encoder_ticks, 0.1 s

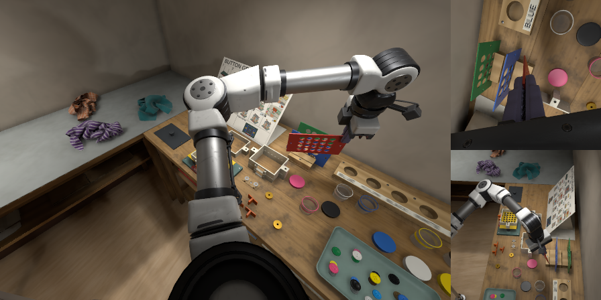R joints -23 105 76 105 83 88 9, 686 -280 235, 22 -16 -96, -97 3 -23, 3. Torso joints 601. Base. Head 10 47. Camera 248 13 592, 67 11 -73, 17 -99 0
1782,3244,2918,3240,2998,3051,2152,3,601,0,0,2048,2158,2584

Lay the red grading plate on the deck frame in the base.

1642,3228,2856,3373,3044,2998,1934,0,601,0,0,2048,2160,2583
